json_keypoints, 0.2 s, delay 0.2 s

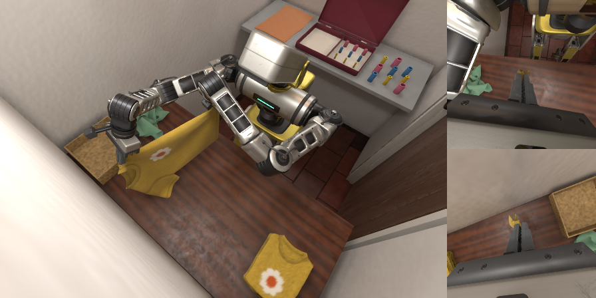R 613 -228 1138, 40 -7 -92, -15 -99 1, 3. L 239 -139 1137, -37 -21 -91, 10 96 -26, 3. Base. Camera 695 233 1811, -41 -30 -86, -63 78 3
{"right": {"points": [565.3, -219.3, 1247.5, 614.5, -216.4, 1137.4, 611.0, -239.3, 1137.7]}, "left": {"points": [282.8, -114.4, 1245.8, 239.9, -128.3, 1134.1, 237.7, -150.5, 1140.0]}, "base": [0.0, 0.0, 0.000]}

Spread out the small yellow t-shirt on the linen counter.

{"right": {"points": [561.6, -260.3, 1289.3, 612.1, -260.4, 1179.9, 607.4, -281.1, 1179.9]}, "left": {"points": [286.9, -119.7, 1285.2, 244.2, -140.1, 1174.4, 241.2, -159.2, 1181.0]}, "base": [0.0, -0.1, 0.000]}
